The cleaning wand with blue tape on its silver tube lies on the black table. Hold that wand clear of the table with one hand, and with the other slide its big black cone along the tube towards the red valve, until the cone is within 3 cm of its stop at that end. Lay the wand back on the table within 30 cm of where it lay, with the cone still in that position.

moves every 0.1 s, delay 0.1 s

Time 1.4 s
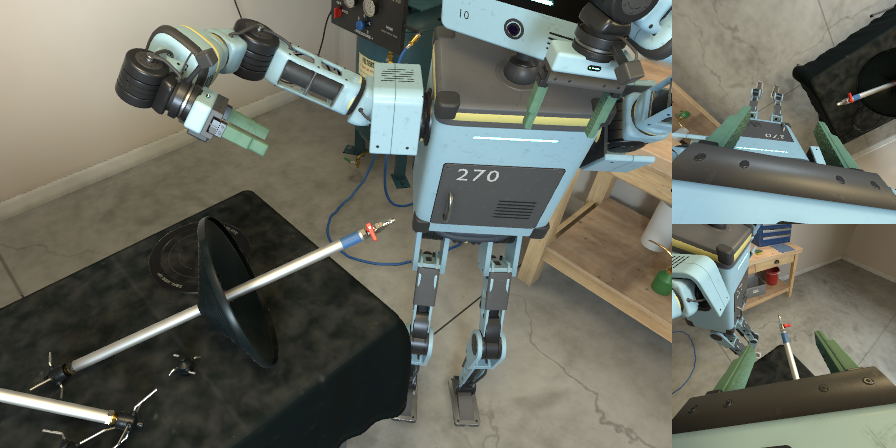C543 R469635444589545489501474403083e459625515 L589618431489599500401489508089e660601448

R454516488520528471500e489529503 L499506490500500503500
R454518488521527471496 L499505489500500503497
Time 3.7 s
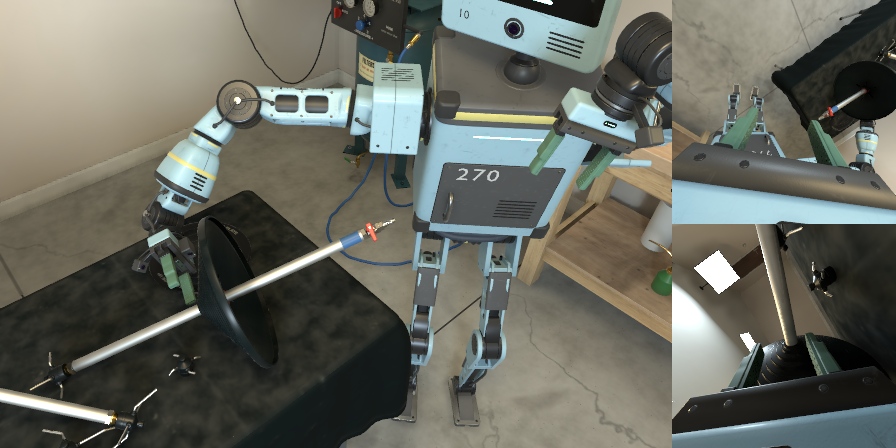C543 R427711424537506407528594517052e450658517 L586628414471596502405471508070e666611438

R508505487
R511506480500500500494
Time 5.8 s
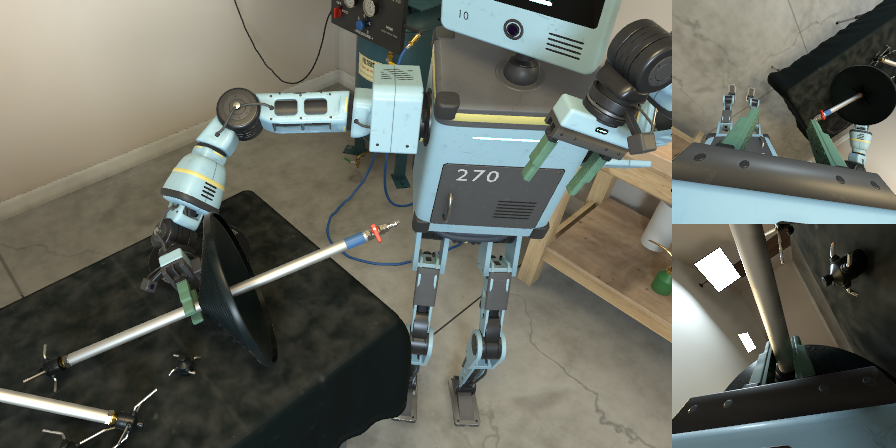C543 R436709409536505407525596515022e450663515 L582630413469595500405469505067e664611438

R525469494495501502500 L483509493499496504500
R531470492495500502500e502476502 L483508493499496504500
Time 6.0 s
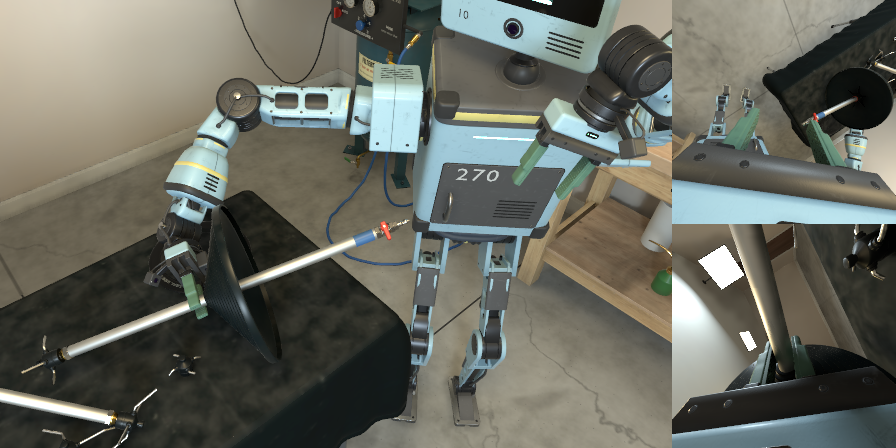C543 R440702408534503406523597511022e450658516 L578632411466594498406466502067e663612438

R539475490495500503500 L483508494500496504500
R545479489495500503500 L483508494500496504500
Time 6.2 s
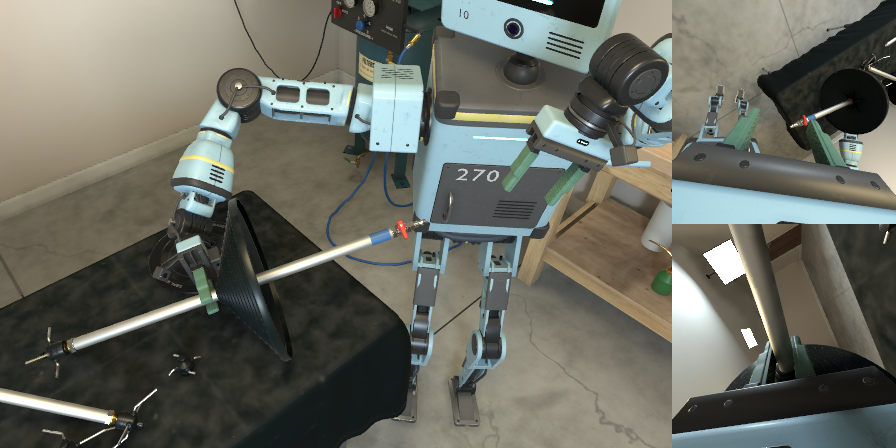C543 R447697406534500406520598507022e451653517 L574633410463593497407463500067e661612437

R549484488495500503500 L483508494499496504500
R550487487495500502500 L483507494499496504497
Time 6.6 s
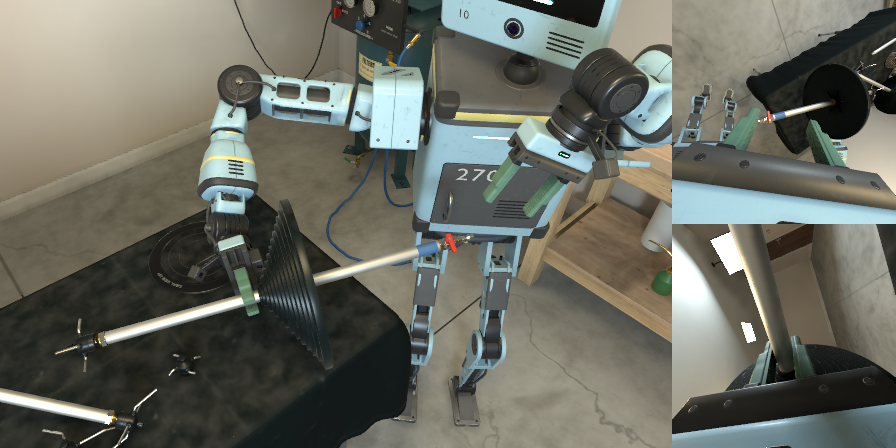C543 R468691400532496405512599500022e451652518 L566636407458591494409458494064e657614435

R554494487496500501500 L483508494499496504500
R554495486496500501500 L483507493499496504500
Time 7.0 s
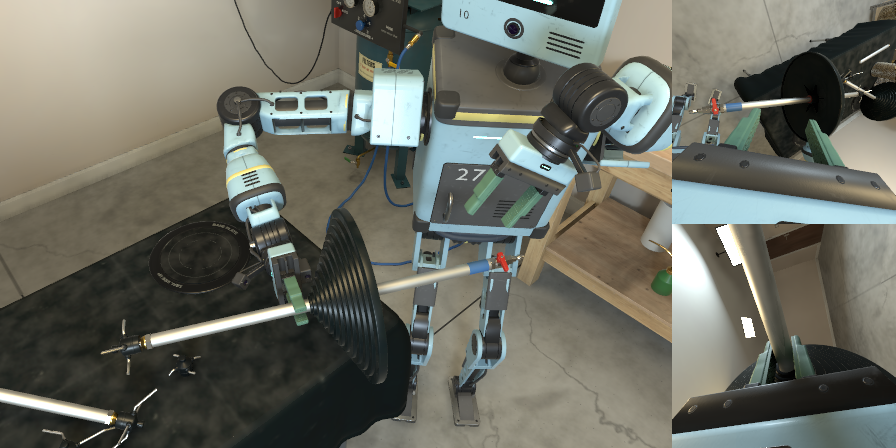C543 R490690394531492405506600494022e450663515 L558640404454588490412453489064e653616434

R548495487496500501500 L484507494499496504497
R546495488496500501500 L484507494499496504500
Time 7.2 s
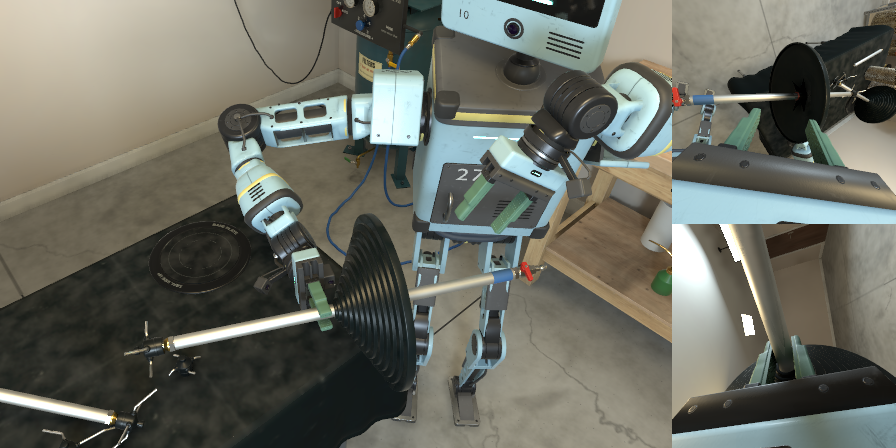C543 R498689391531491405504600492022e451672511 L555641403452587489414451487064e651617434

R539495490496500500500 L485507495499497504500
R531496492497500500500 L486506495500497503500e493502501
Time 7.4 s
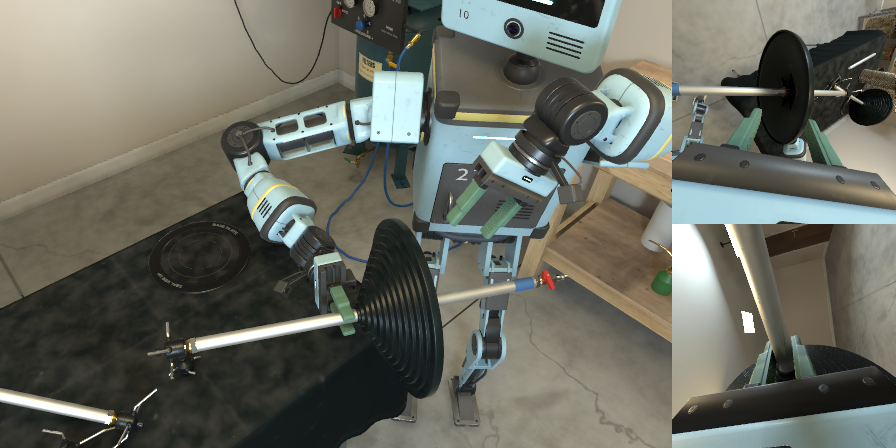C543 R510689388530488405501599488022e452680506 L551643401450585486416448485061e649618434

R522497494 L490504497500498502500
R514497496499500499500 L494502499499498501500
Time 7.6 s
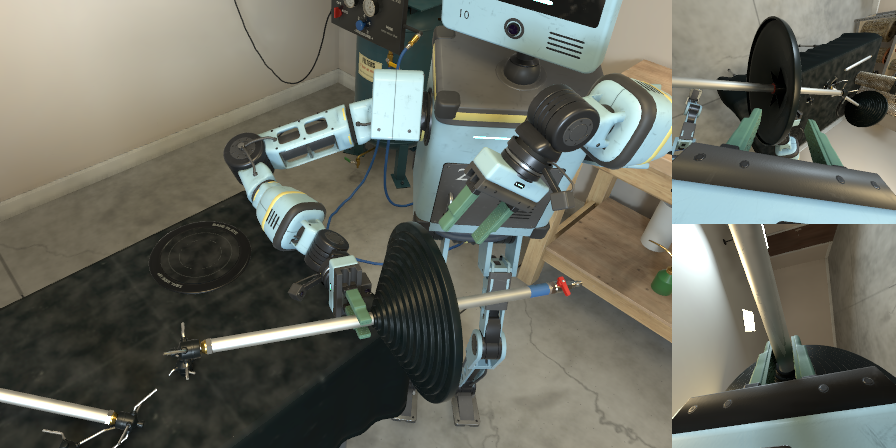C543 R516688387530487406499599486022e454684502 L548644400448584486417446483061e647619434

R507497498 L498502500499499501500
R503497500 L499500500
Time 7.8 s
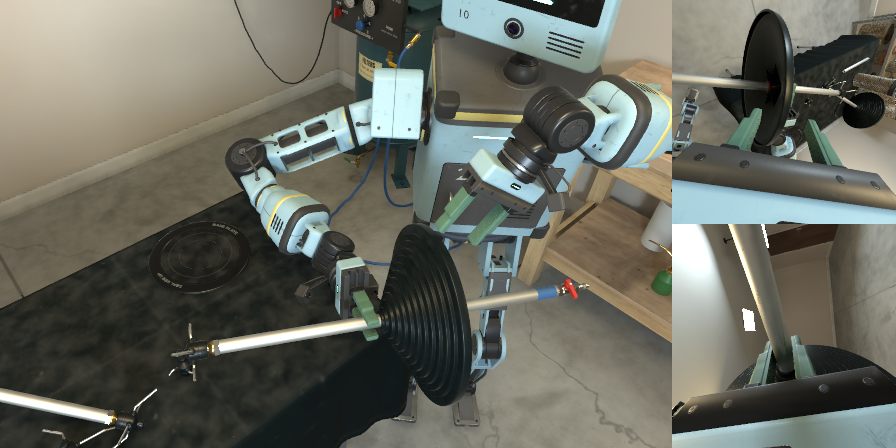C543 R518688386530487406499599486022e455686499 L547645400448584484418446482061e646619434

hold
L500500501
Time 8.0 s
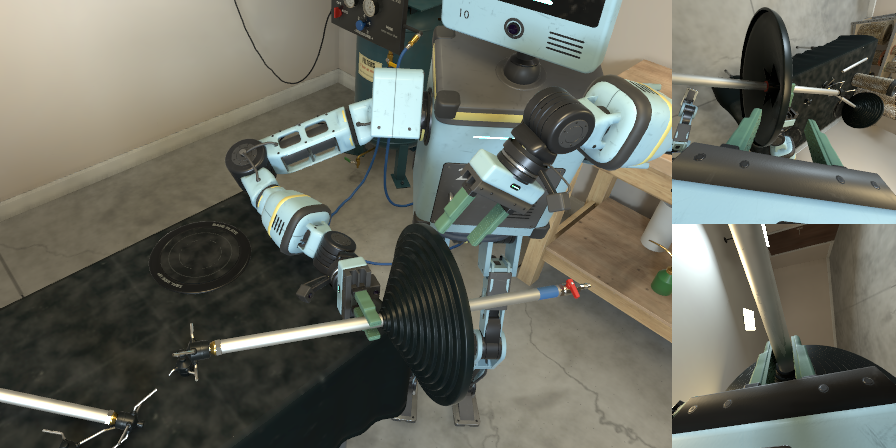C543 R519688386530487406499599486022e455687499 L547644400447584484418445483061e646619434

R500498500500500498500 L500501501501500500492
L498504500
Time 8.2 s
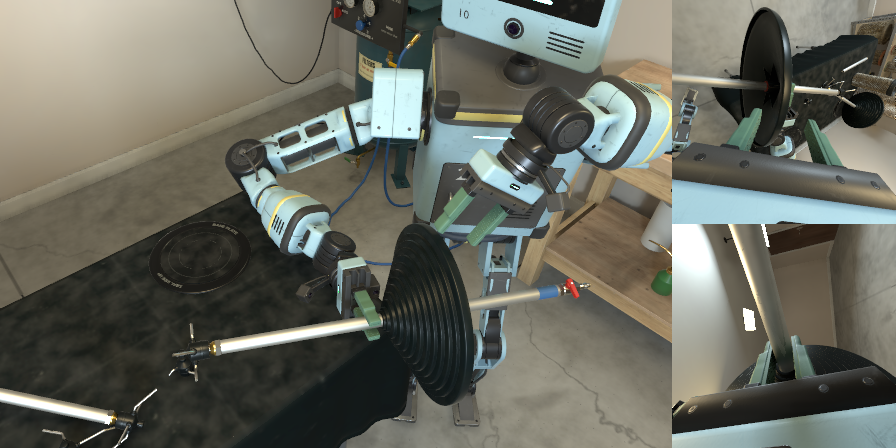C543 R518688386530487406499599486022e455687499 L547645400447584484418445483061e646619434

L494508500500499501489
L489515499499499501500
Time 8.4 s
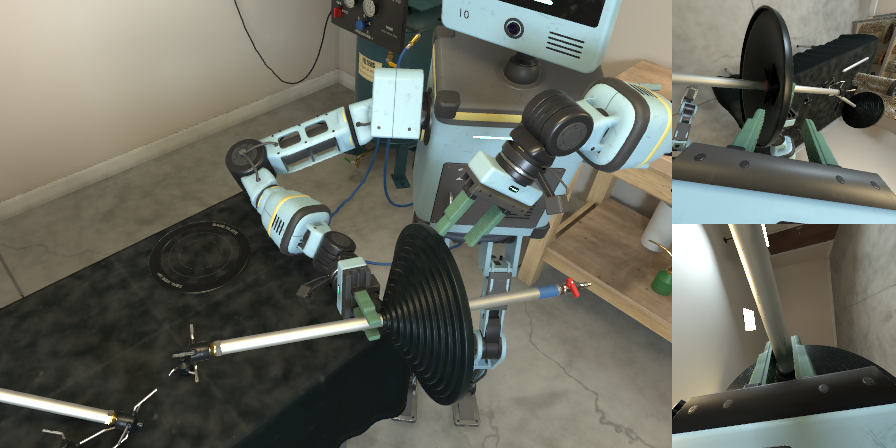C543 R519688386530486406500599486022e455687499 L546646400447584485418445482047e646619433

L485521498499499501492
L483525496
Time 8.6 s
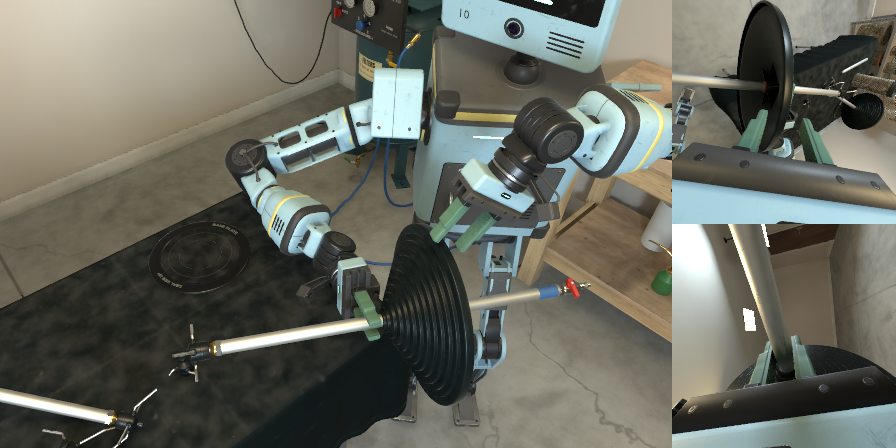C543 R519688386530486406500599486022e455687499 L543650399447583484419445482039e645620433

L483526495500500501496
L484525495
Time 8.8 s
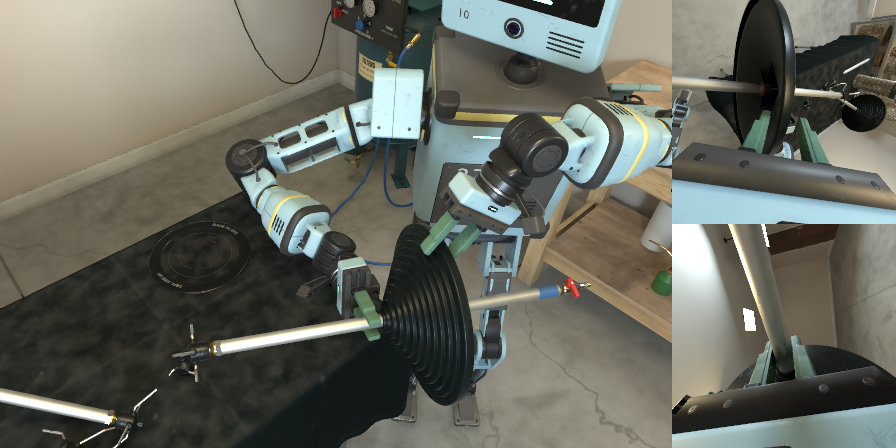C543 R519688386530486406500599486022e455687499 L540655398447583484419444481034e642623432

L486523496
L489517497
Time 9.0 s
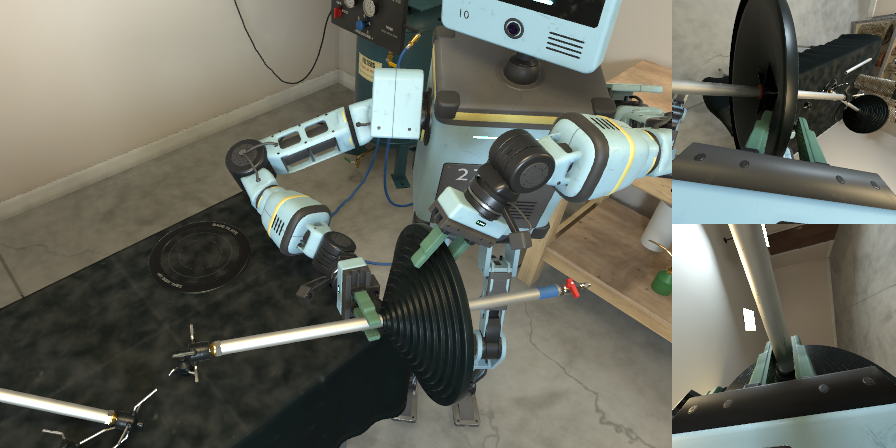C543 R519688386530487406500599486022e455687499 L536660397446583484419444482034e639626431

L493512499
L497505499
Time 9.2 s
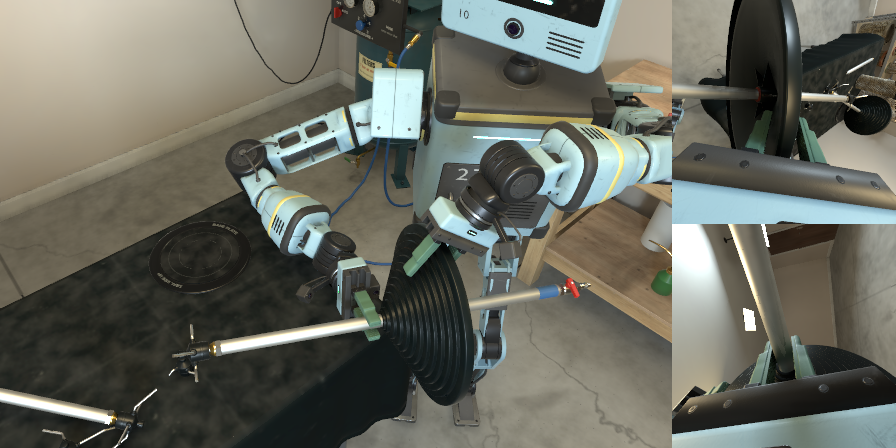C543 R519688386530486406500599486022e455687499 L534664396446583484419444482034e636629431

L499502500
L500500501
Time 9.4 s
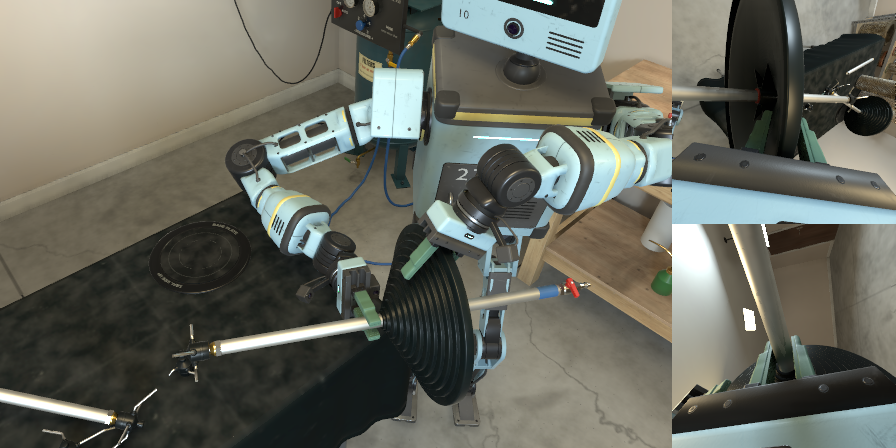C543 R519688386530486406500599486022e455687499 L533665396446583484419444482034e635629431

L500500501500500500466
hold
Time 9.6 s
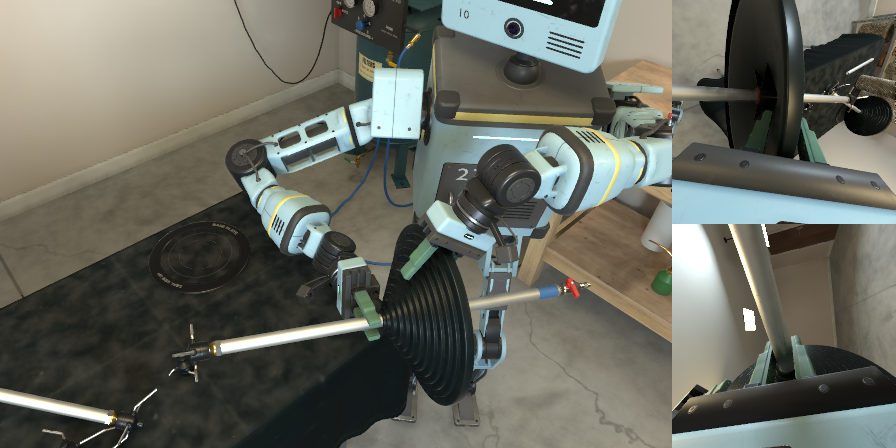C543 R519688386530486406500599486022e455687499 L533665396446583484419444482033e635630431

hold
hold
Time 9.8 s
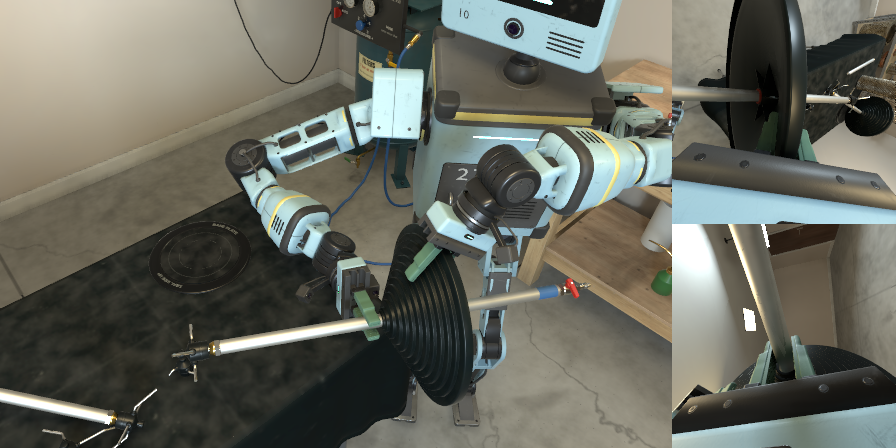C543 R518688386530486406499599485022e455687499 L534666396447583484419445481016e635630431

hold
hold
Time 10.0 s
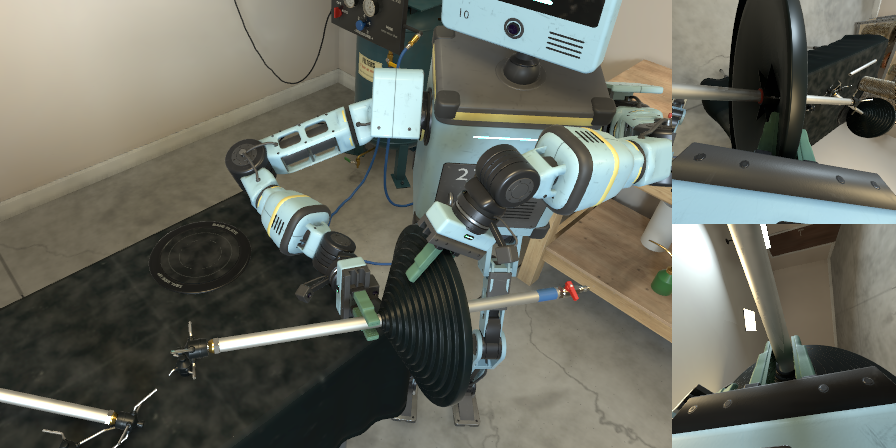C543 R518688386530486406499599485022e455687499 L534665396448584484418445481015e635629431

L502498502
L506498502
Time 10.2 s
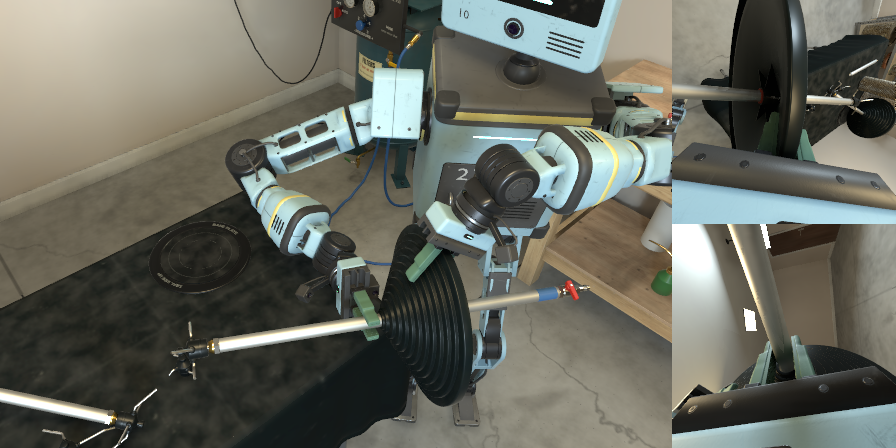C543 R518688386530486406499599485022e455687499 L534665396448584484418446481015e634629431

L512498504
L519498505
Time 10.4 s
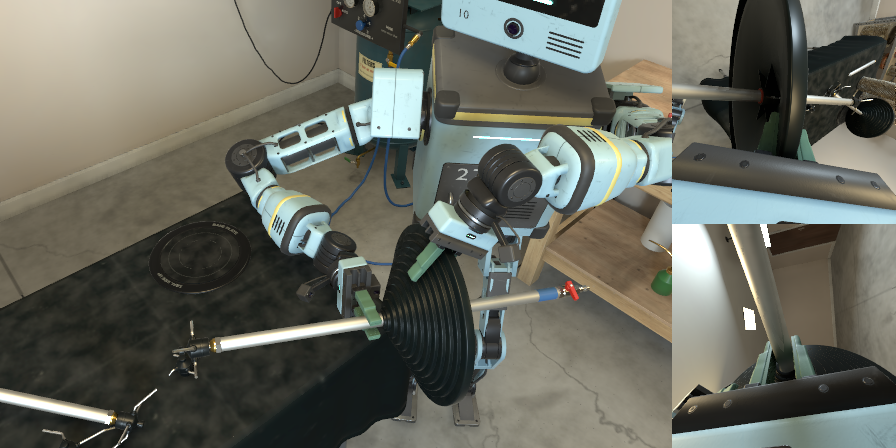C543 R519688386530486406498599485022e455687499 L535666397447583483419444480015e636629431

L527498506e532490498
L533498508
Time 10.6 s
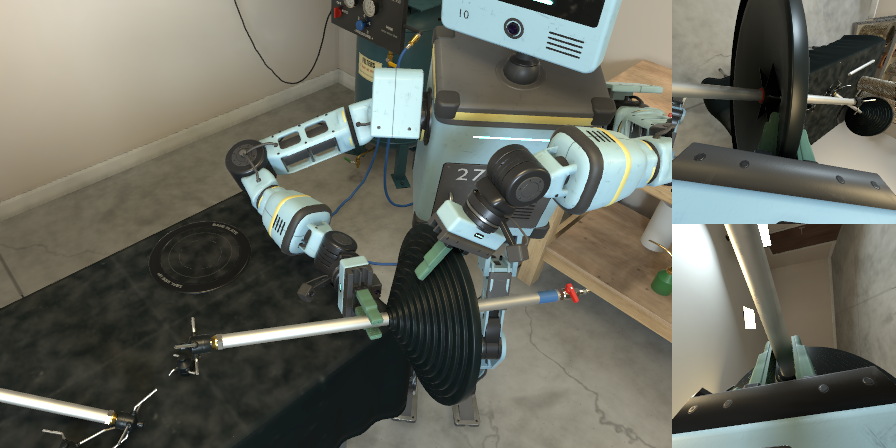C543 R519687386531486406498599484022e455687499 L539666398446583484420444481015e641629430

L538498510
L541497511
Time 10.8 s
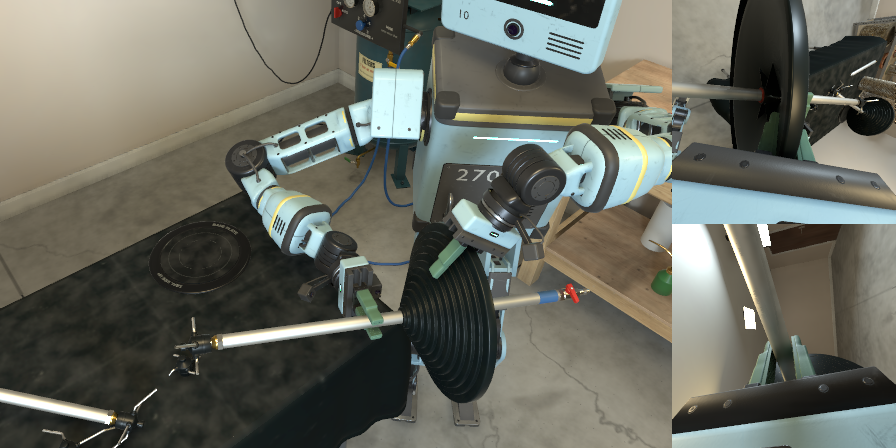C543 R519687386531486406498599484022e455687499 L545667399446583483420444481015e647626429

L543498510
L543498510
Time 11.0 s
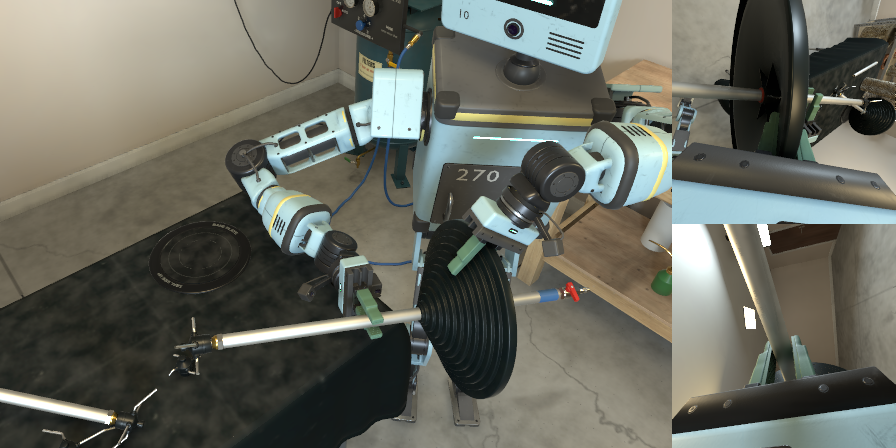C543 R519687386531486406499599484022e455687499 L554667402446583483420444481015e656625429

L542498511
L542497511
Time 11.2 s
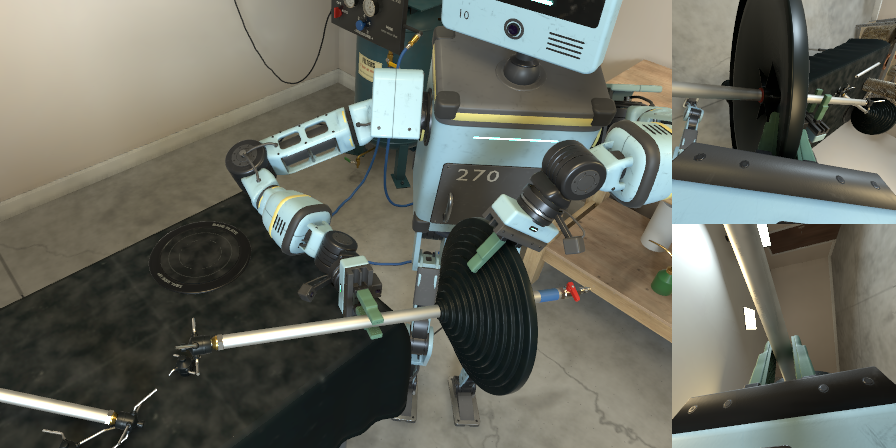C543 R520687386531486406499599485022e455687499 L562668403446583483419444480015e665625429

L542497511e544499510
R496502499 L542497511e542499512
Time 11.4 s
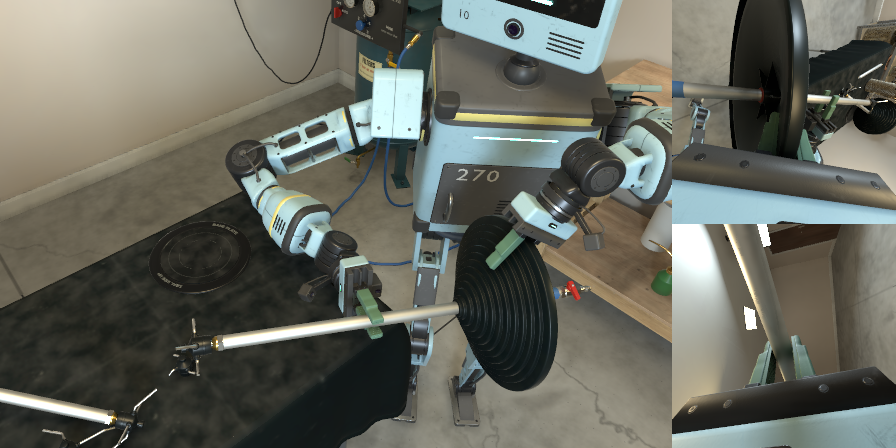C543 R520687386531485406499599485022e455687499 L570668406447583483419444480015e673625430

L539497510e539502512
L535497510e536504512
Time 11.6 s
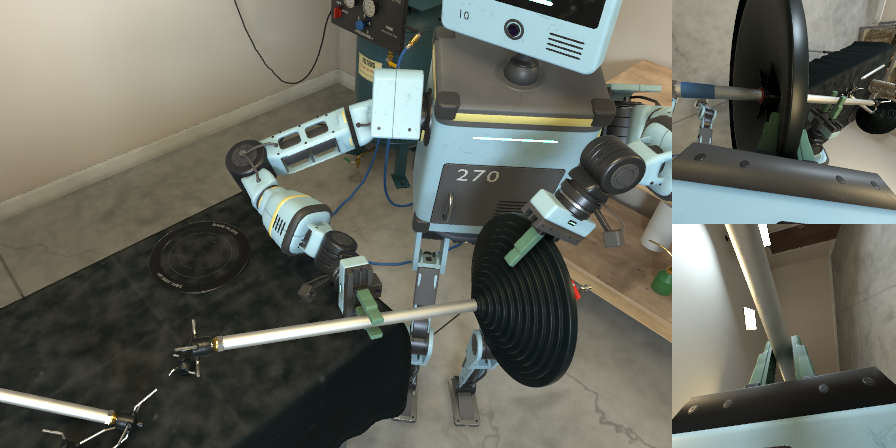C543 R520687386531486406499599485022e455687499 L579669408447583484419445480015e681624433

L529496508
L524497507
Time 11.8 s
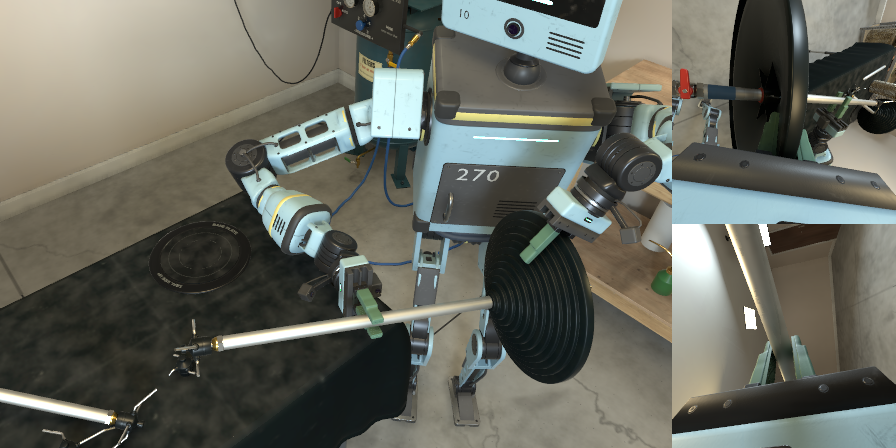C543 R520687386531486406499599485022e455687499 L585669409447583483419445480015e688625435

L517496505
L511495503
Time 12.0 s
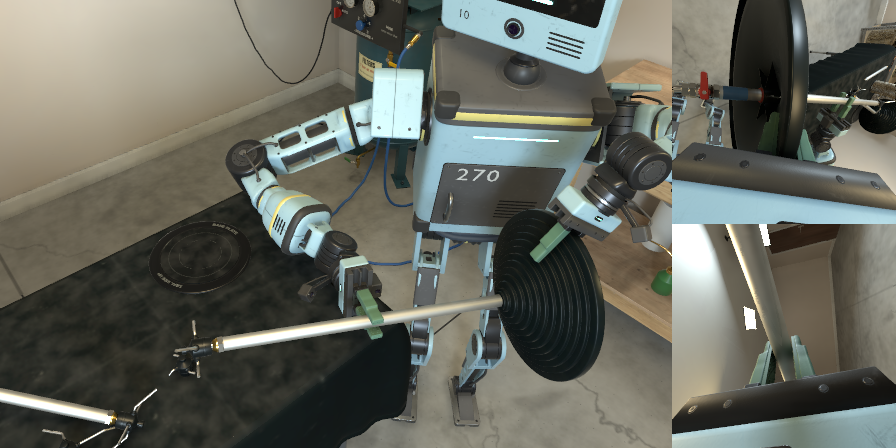C543 R520687386531486406500599485022e455687499 L589669410448584484419445480015e693626436

L507495502
hold
